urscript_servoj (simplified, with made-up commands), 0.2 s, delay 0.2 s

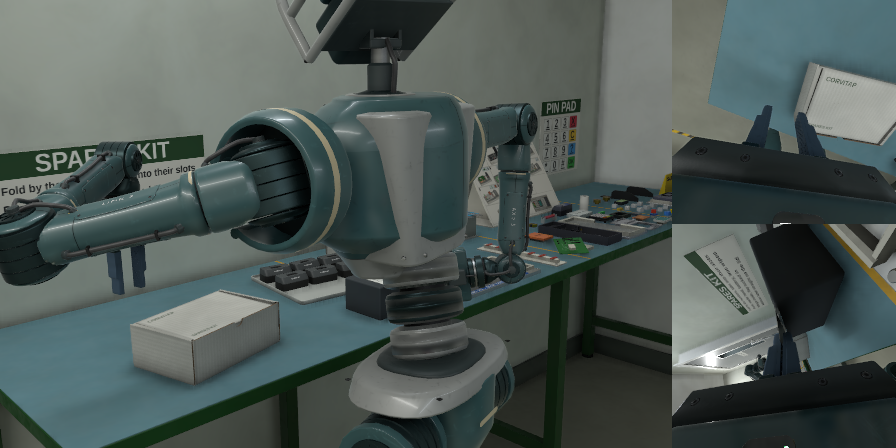R joints 27 96 -120 105 -121 -80 -93, 196 -404 881, 86 49 -14, -18 4 -98, 0. L joints 72 39 -69 108 80 -103 65, 435 151 986, 0 0 -100, 0 -100 0, 34. Torso joints 425. Base. Camera -517 907 1346, 56 -80 -22, -82 -57 -2
right: servoj([0.4665, 1.6744, -2.1001, 1.8360, -2.1177, -1.3895, -1.6271])
right: rq_move(254)
left: servoj([1.2618, 0.6758, -1.2045, 1.8778, 1.3886, -1.7966, 1.1331])
left: rq_move(177)
set_torso([0.425])
set_base([0.000, 0.000, 0.0000])

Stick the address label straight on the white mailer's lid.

right: servoj([0.4505, 1.7118, -2.1092, 1.8769, -2.1374, -1.3897, -1.6412])
right: rq_move(255)
left: servoj([1.2618, 0.6788, -1.2032, 1.8829, 1.3898, -1.7970, 1.1351])
set_base([0.000, 0.000, 0.0001])
